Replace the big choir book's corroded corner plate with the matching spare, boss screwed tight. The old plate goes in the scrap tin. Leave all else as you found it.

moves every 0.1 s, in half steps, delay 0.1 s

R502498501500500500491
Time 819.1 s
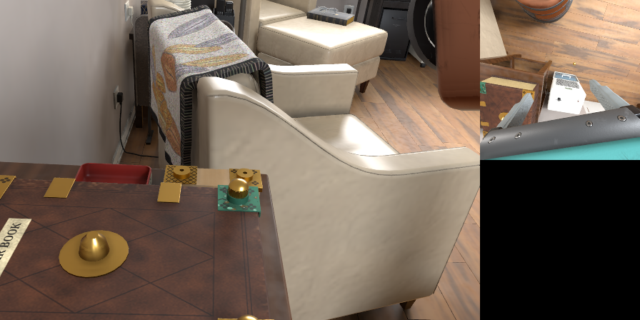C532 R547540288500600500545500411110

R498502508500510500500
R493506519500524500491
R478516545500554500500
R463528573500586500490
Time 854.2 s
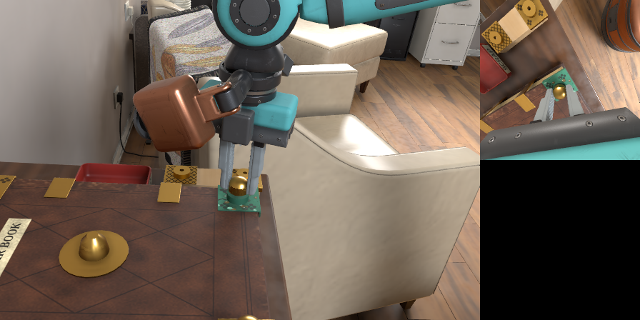C532 R503585371500600500598500481024

R504492498498368498500
R504492499498376498500
R503492499499410497500
R503494499
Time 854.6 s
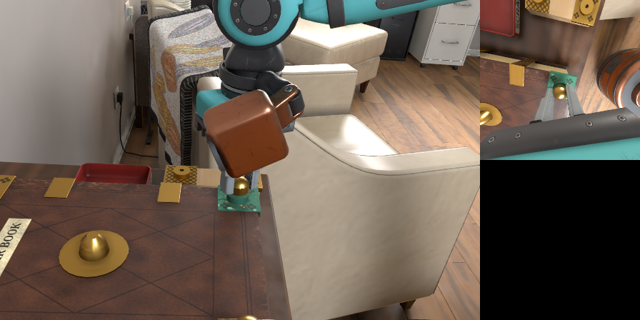C532 R503584371500600500585500553024

R501496498500484500500
hold
hold
hold
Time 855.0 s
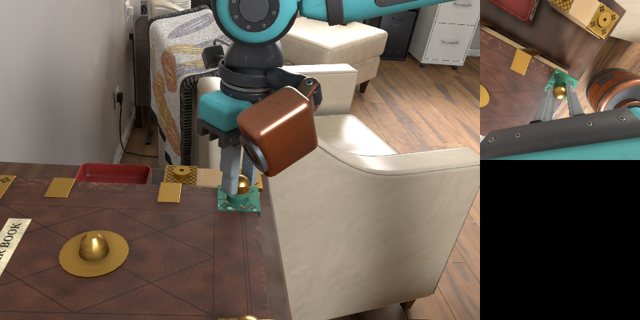C532 R503584371500600500571500570024

R503488500
R501480499
R497478494500504500500
R490484485500512500500
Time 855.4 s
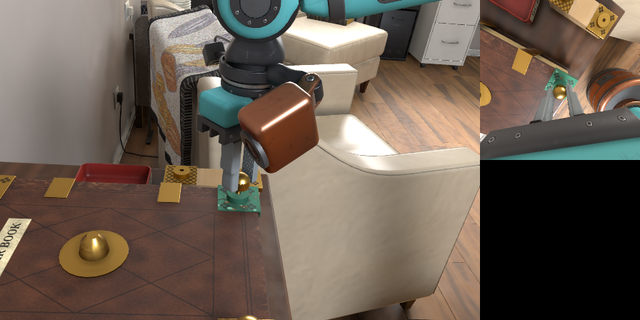C532 R503582371500600500571500570024

R474492469500524500500
R461496453500536500500
R452498443500542500500
R450498441502544501500
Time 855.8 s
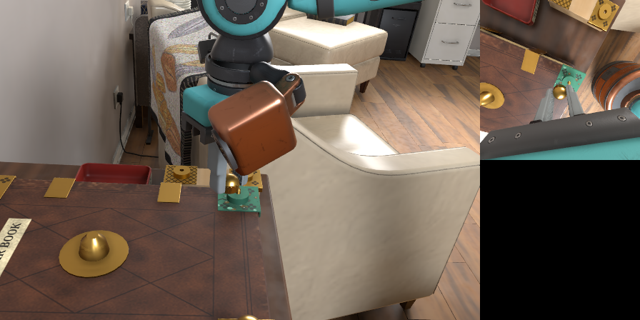C532 R499581366501600500581500559024

R460498452501536503500
R472502465499528502500
R487514482
R495528493
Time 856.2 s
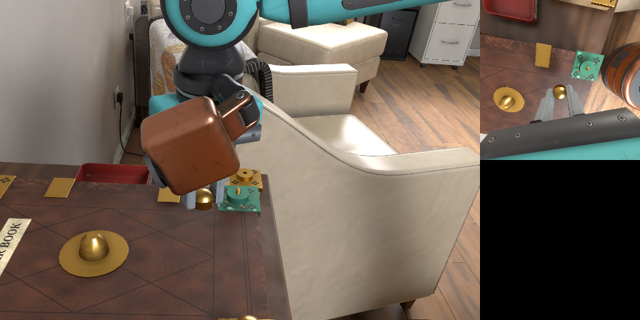C532 R492582359500600500591500542024

R499534497
R503528499
R503518499
R504510500
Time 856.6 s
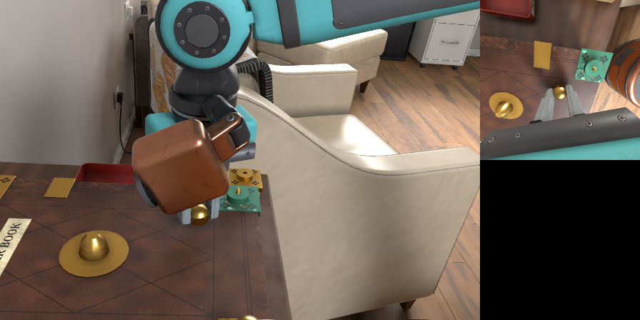C532 R492587358500600500592500540024

hold
hold
hold
R503498499500500500521
hold
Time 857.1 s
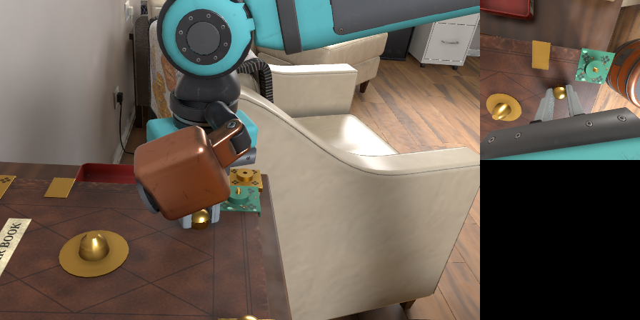C532 R492588358500600500592500540024

hold
hold
R503494499
R501482498
R501470498
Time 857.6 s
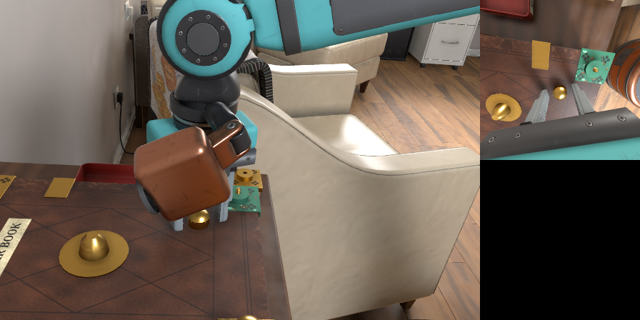C532 R492588358500600500592500540045

R503462499
R504462502
R508474506
R515484515
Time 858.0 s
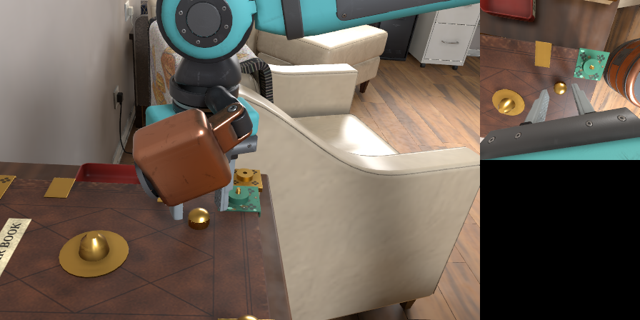C532 R492584358500600500592500540045

R529494530
R544496545500498500500
R552496555
R554496556502496501500
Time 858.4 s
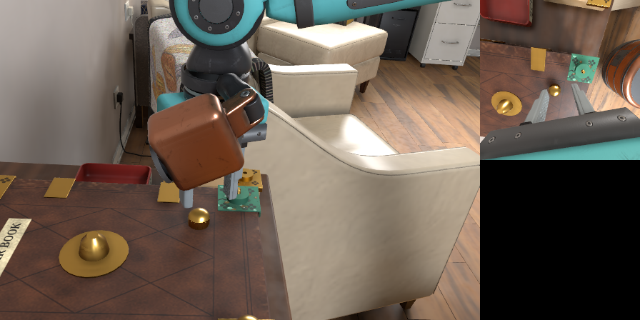C532 R495582362500600500591500540045

R545498546
R534500532
R518510517
R509522509
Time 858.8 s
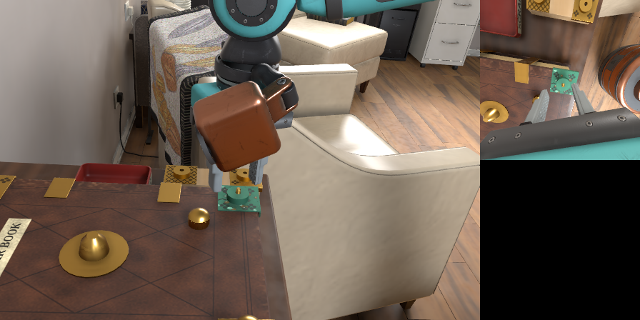C532 R503582370500600500591500542045

R504528502
R503526499
R503516499
R503508499
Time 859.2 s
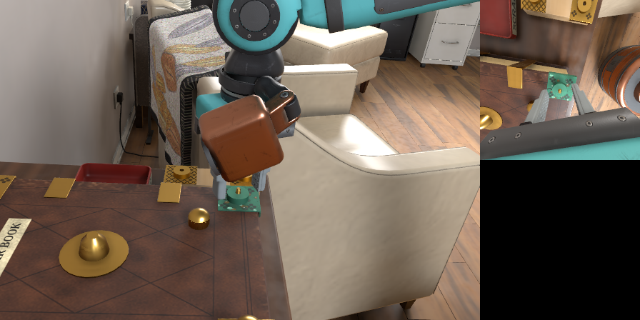C532 R503586371500600500591500542045

hold
R503500499
R503498499500500500460
R503498499500500500460
R503498499500500500460
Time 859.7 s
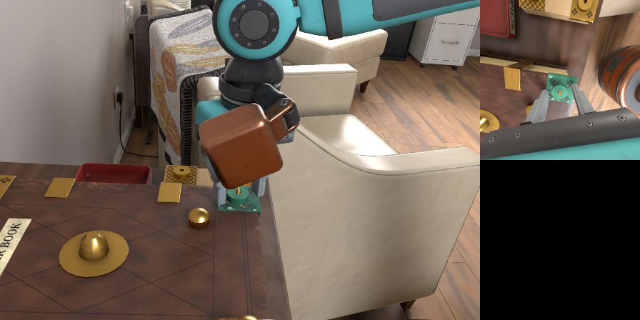C532 R504588371500600500591500542045

hold
hold
R502496501500500500470
hold
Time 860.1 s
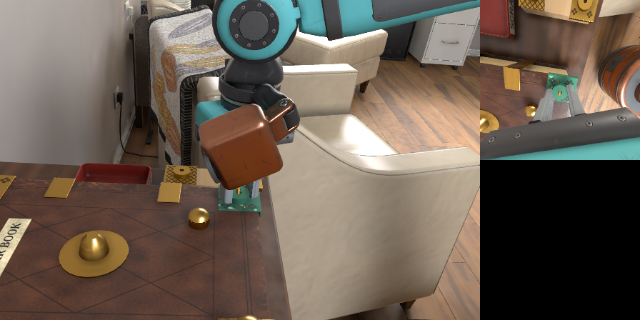C532 R504588371500600500591500542026

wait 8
R503482499
R503466499
R503440499
R500426500500502500500
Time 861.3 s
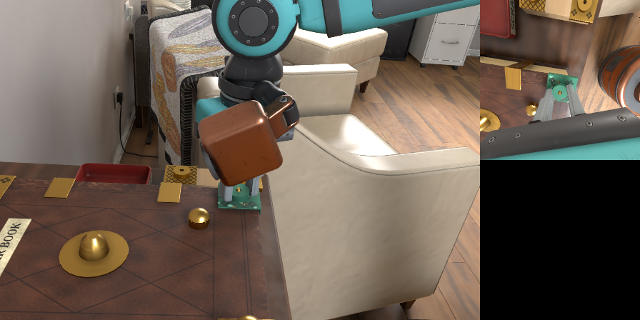C532 R504586371500600500591500542026

R492432507500506500500
R480452515500514500500
R456474528500530500500
R432488543500544500500
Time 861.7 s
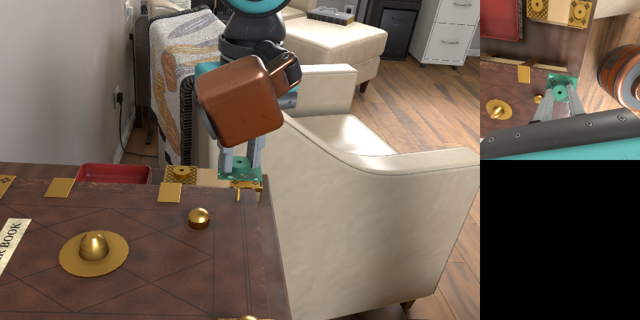C532 R502576372500600500592500539026

R408498557500560500500
R394506568500568500500
R385522575502574502500
R384542577502576502500
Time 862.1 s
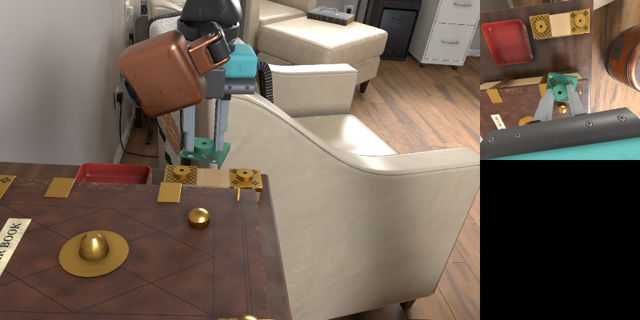C532 R489575381501600500599499510026

R383572577502578502500
R384594576502578502500
R391602570500572502500
R403594562501562502500
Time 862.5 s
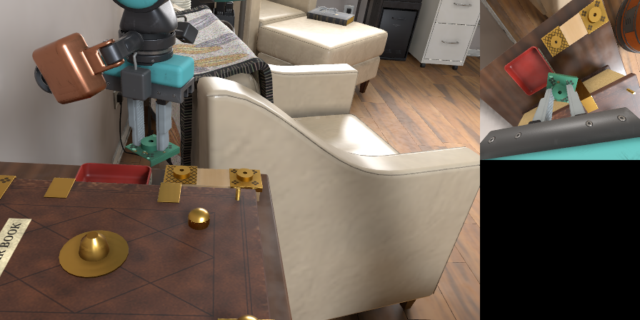C532 R469585393501600500594499467026

R429570547501546502500
R453546530501530502500
R476522514501518502500
R490508507
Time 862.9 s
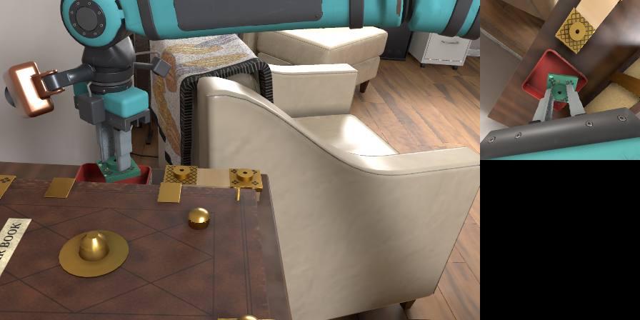C532 R455599402501600500580499440026

R497500502
hold
hold
hold
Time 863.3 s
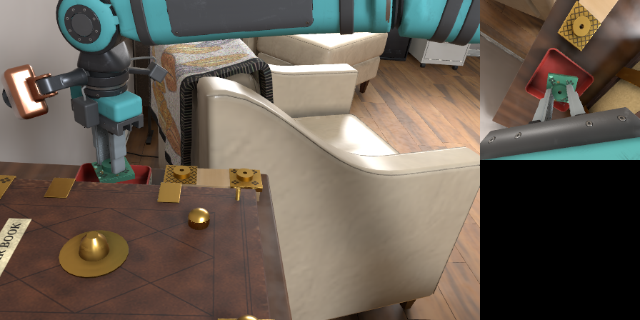C532 R454601403500600500577500437026

R497510500
R496526501
R494542499
R497548500
R500544500
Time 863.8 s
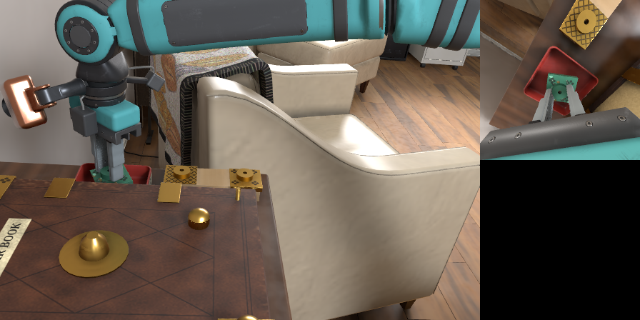C532 R453606403500600500578500437026

R503538500
R503526500
R503514500
R502504499
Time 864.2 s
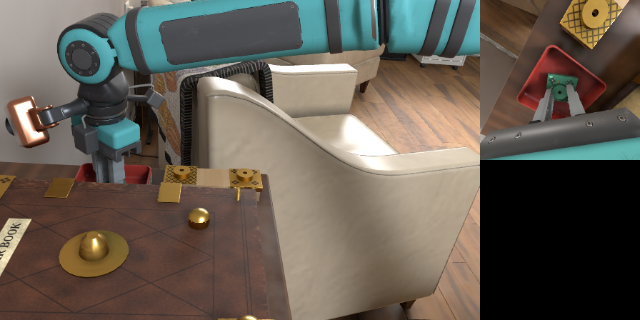C532 R453612404500600500578500437026

hold
hold
R502500499500500500519
hold
hold
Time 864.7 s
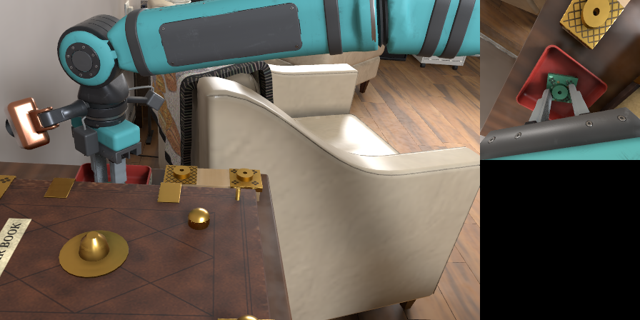C532 R452613403500600500578500437044

hold
R503488500
R503476500
R503456500
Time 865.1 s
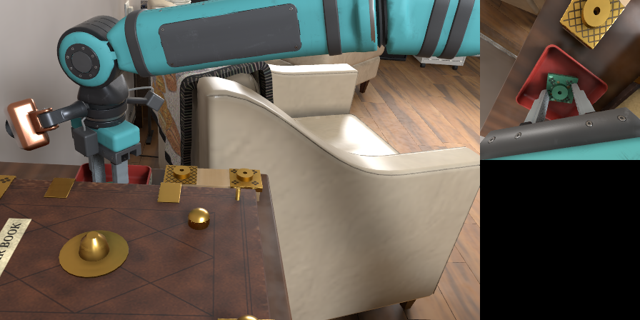C532 R452613403500600500578500437045

R502438499
R510438500
R523454502500496500500
R549476509500492500500
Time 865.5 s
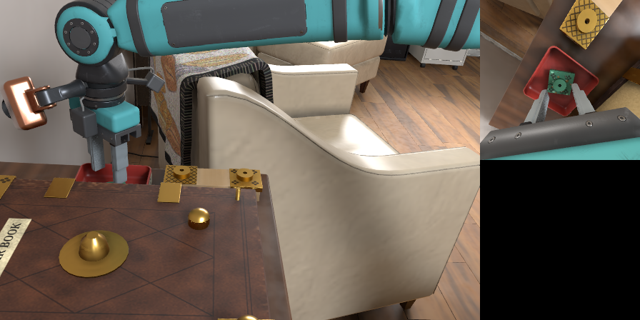C532 R453604403500600500578500437045

R582488516500486500500
R617492523500480500500
R645494526500474500500
R660496529500472500500
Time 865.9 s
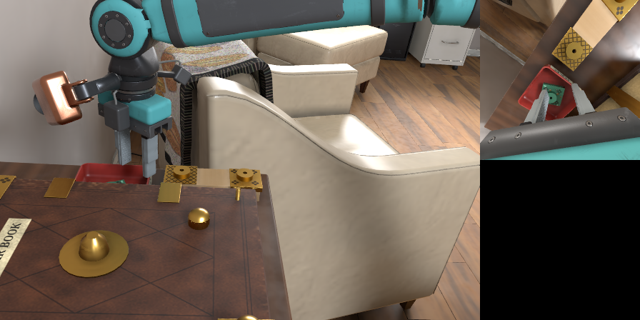C532 R466602406500600500583500444045

R667496529500470500500
R662496529500472500500
R649496526500474500500
R621498523500478500500
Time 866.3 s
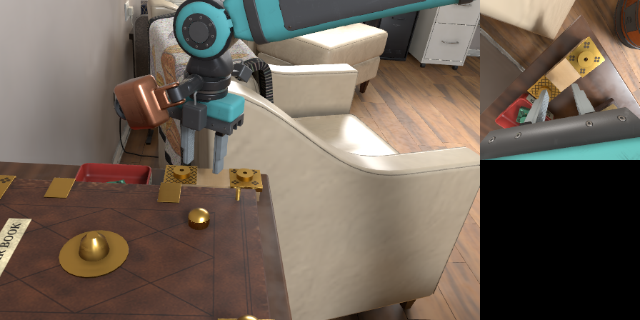C532 R493602411499600500591501458045

R586502516501484497500
R551504509
R527504505501496497500
R513500502500498500500
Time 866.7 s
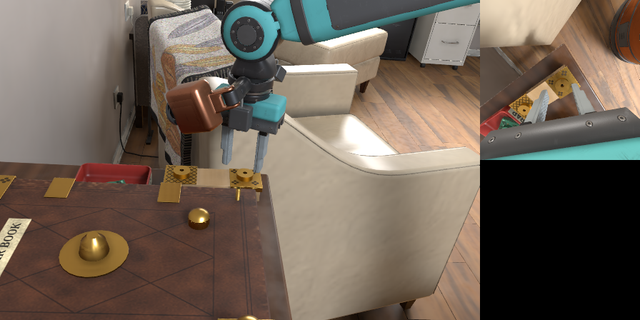C532 R507603414500600500594500466045

hold
hold
hold
R504504501
R506512500
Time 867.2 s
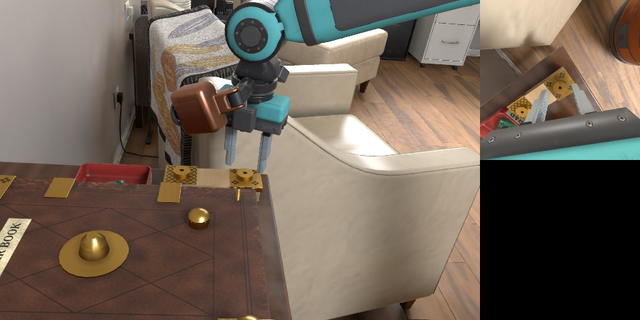C532 R508603414500600500594500467045

R507518502
R504520501
R502516499
R502510499
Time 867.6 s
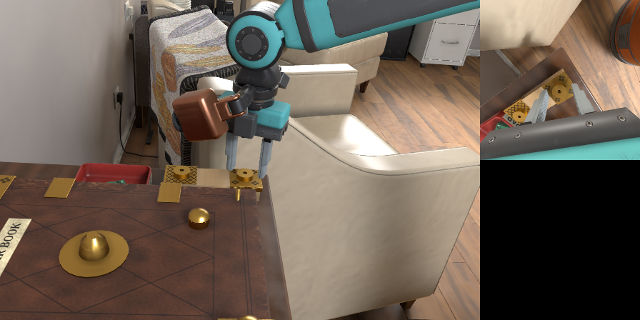C532 R508607415500600500594500467045

R502504499
hold
R502498499500500500460
R502498499500500500460
